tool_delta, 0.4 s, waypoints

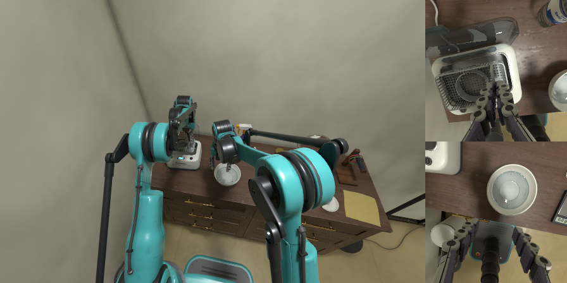R 37 747 482, 0 100 0, 98 0 -19, 60. L -127 776 677, 1 100 0, 100 -1 -9, 2. Camera 968, 0 76 65, 100 0 0

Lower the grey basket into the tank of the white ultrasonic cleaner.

R500500500 L502500546501501500498
